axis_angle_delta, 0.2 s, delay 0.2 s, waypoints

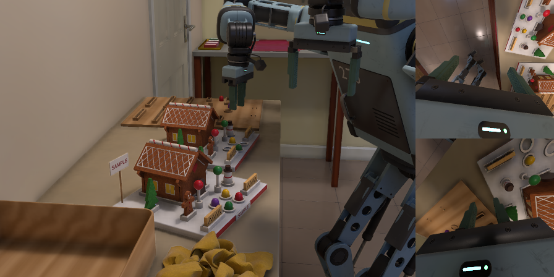R 382 -223 96, 2 -2 -100, 78 62 0, 38. L 401 271 266, 0 0 -100, 64 -77 0, 110. Base. Camera 920 1105 501, -30 -89 -34, -95 32 -1

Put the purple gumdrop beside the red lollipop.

right position: -1.6 -11.1 0.0; rotation: -0.12 -0.05 -0.99 23.4; gripper: 3.0
left position: 0.0 0.0 -0.1; rotation: -0.05 0.94 -0.34 0.7
base: 0.0 0.0 0.0
